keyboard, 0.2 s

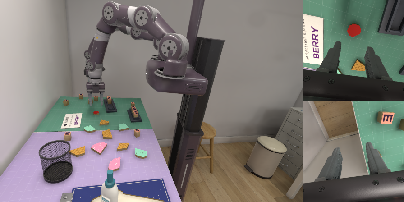R -401 411 1142, 1 100 0, 15 0 -99, 49. L -277 413 856, 1 100 0, 95 -1 31, 49. Base. Camera 1392, 4 39 92, 99 -11 0

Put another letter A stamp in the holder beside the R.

R> a29 f7 s33 L> a12 r1 s46 e2
